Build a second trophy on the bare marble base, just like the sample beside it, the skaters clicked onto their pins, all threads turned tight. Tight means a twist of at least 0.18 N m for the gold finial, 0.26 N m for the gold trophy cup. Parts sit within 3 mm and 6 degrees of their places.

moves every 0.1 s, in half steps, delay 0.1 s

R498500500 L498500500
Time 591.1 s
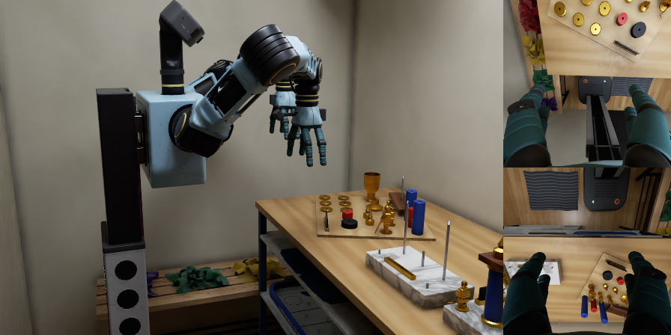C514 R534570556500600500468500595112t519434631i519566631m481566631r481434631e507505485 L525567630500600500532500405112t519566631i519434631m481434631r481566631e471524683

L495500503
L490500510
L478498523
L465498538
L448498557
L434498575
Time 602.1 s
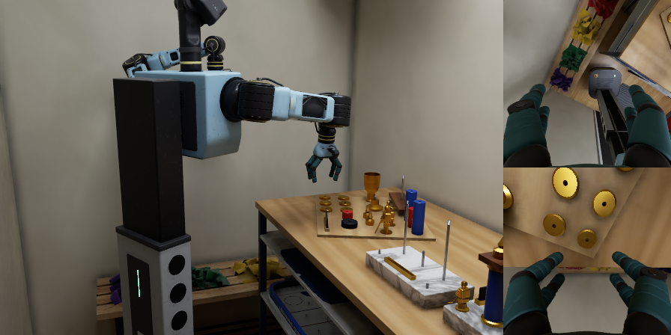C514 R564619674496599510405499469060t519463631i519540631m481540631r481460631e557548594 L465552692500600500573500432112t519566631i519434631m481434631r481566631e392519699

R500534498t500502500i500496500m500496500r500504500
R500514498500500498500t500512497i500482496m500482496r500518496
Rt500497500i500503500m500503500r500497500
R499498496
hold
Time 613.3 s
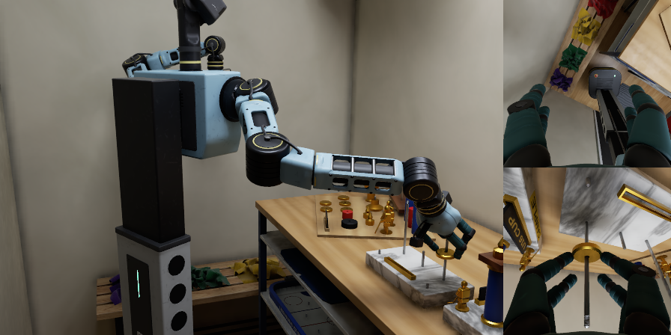C514 R607610494550577540438500578036t519474631i519526631m481523631r481477631e506559492 L465552692500600500573500432112t519566631i519434631m481434631r481566631e392519699

R498562500e512494498
R498556498e514494497
R498546498
R498530498
hold
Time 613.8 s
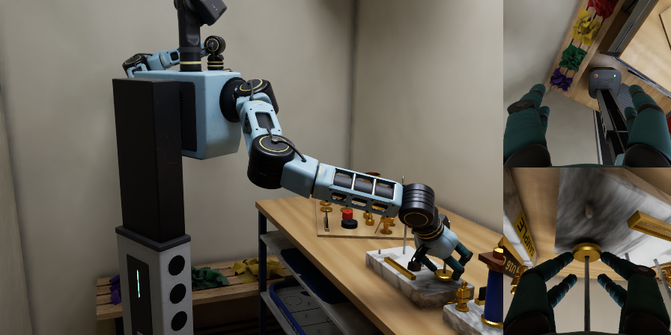C514 R607621494550576540438500578036t519474631i519526631m481523631r481477631e508560492 L465552692500600500573500432112t519566631i519434631m481434631r481566631e393519699

R496504501
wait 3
Ri500499500
Rt500501500
Rt500499500i500501500m500501500r500499500
Rt500496500i500503500m500504500r500496500
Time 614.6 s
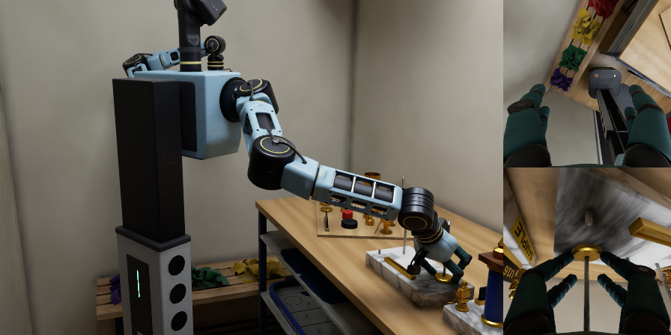C514 R607622494550577540438500578038t519473631i519527631m481524631r481476631e508560492 L465552692500600500573500432112t519566631i519434631m481434631r481566631e393519699

Rt500494500i500506500m500506500r500494500
Rt500493500i500507500m500508500r500492500
Rt500496500i500505500
hold
R500496500m500503501r500497501
R500482500
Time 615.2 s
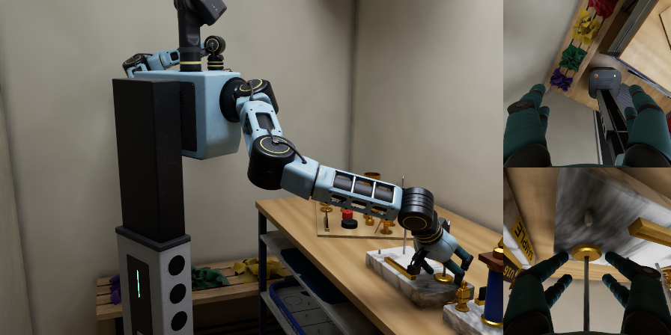C514 R607622494550577540438500578050t519467631i519533631m481531631r481469631e508560492 L465552692500600500573500432112t519566631i519434631m481434631r481566631e393519699

R498464500
R498432500
R498406500
R500386510500494500500e491454486
R501378524498484502500e502458489
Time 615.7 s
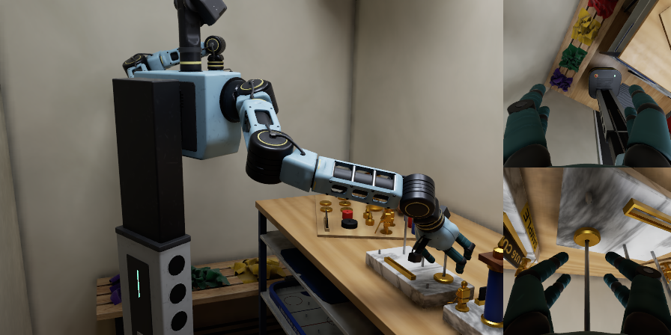C514 R607611494550577540438500578050t519467631i519533631m481533631r481467631e506553490 L465552692500600500573500432112t519566631i519434631m481434631r481566631e393519699

R505376552497468505500
R506380580493452507500
R507398613489432508500
R504420638487418509500
R497452654485408507500e594474520
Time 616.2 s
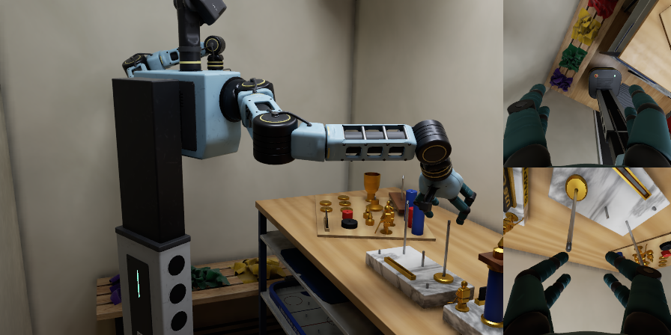C514 R608587509534581548418500557050t519467631i519533631m481533631r481467631e515543489 L465552692500600500573500432112t519566631i519434631m481434631r481566631e393519699

R485474658485404505500e597482527
R473490659482402504500e588484531
R460494655482404502500e582482534
R444496656482404500500e575484536
R432496655483404495500
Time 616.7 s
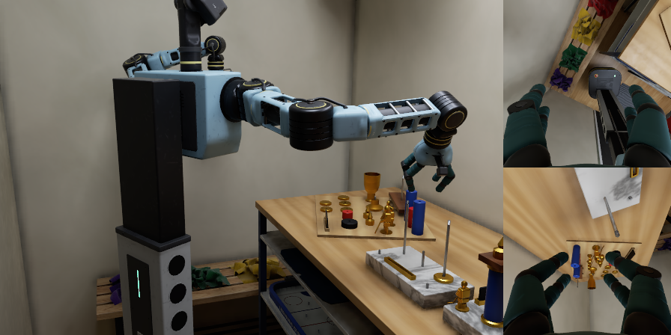C514 R605583538500587549400500499050t519467631i519533631m481533631r481467631e530540494 L466552692500600500573500432112t519566631i519434631m481434631r481566631e393519699

R421498653482404493500
R413498653484404491500
R406504652485404489500
R403512653487404488500
R403536655491404486500
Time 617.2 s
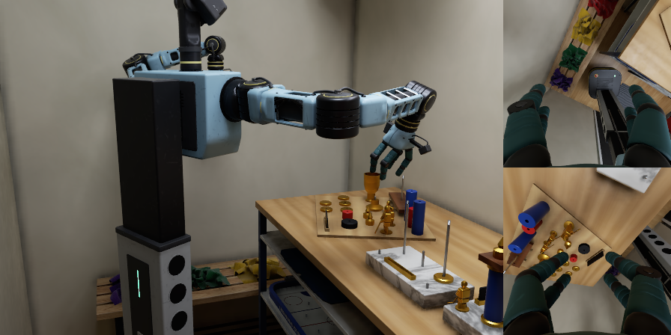C514 R587583573476594525429500430050t519467631i519533631m481533631r481467631e549535506 L465552692500600500573500432112t519566631i519434631m481434631r481566631e392519699

R405564654492404483500
R409592653494404483500
R413608654498404482500e581504649
R419618653500406482500e569510668
R427620652504408481500e550516676
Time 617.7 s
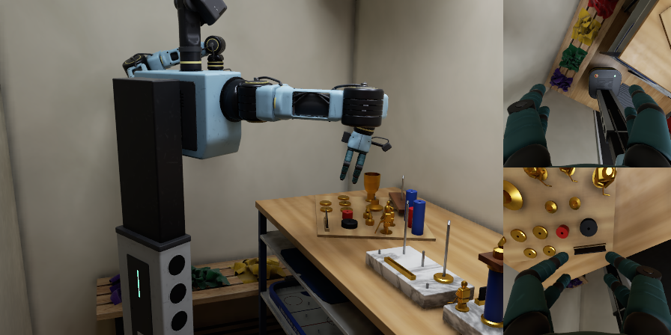C514 R569599604477597501490499400050t519467631i519533631m481533631r481467631e566535533 L465552692500600500573500432112t519566631i519434631m481434631r481566631e392519699

R436618636507416482500
R446612617507428484500
R462590585508446488500
R475564558507464493500
R488536531
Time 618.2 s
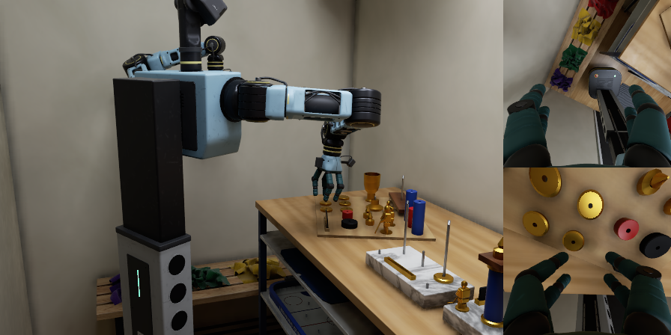C514 R558622629489599494543499410050t519467631i519533631m481533631r481467631e570541562 L465552692500600500573500432112t519566631i519434631m481434631r481566631e392519699

R497518513504492497500
hold
hold
hold
R500498498
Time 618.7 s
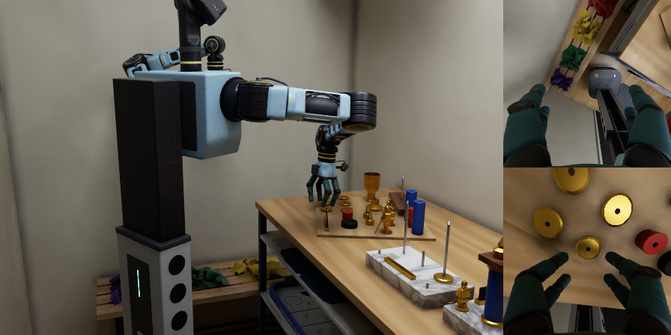C514 R557625632491599495548500412050t519467631i519533631m481533631r481467631e569542564 L465552692500600500573500432112t519566631i519434631m481434631r481566631e392519699

hold
hold
R501498496
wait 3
R500500498
hold
hold
R500504498
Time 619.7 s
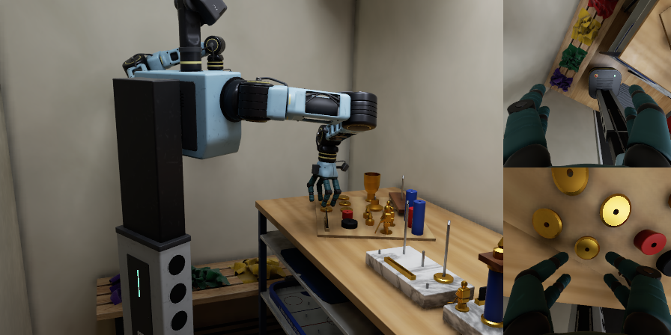C514 R557625632491599495548500412050t519467631i519533631m481533631r481467631e569542563 L465552692500600500573500432112t519566631i519434631m481434631r481566631e392519699

R499510496502500500500
R499522496
R499530496
R498530498
R498522498
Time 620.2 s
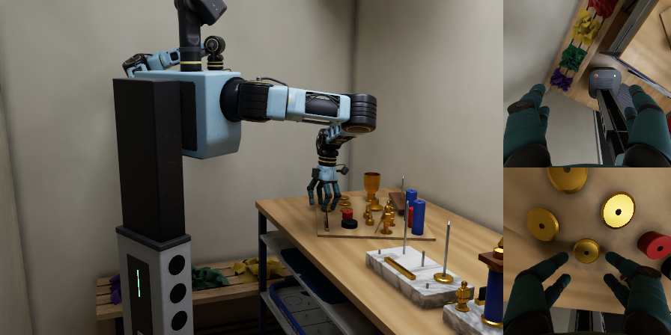C514 R557629631491599495548500412050t519467631i519533631m481533631r481467631e569544564 L465552692500600500573500432112t519566631i519434631m481434631r481566631e392519699

R498512500
hold
hold
Rt500505500i500495500m500495500r500505500
hold
Rt500505500i500495500m500495500r500505500
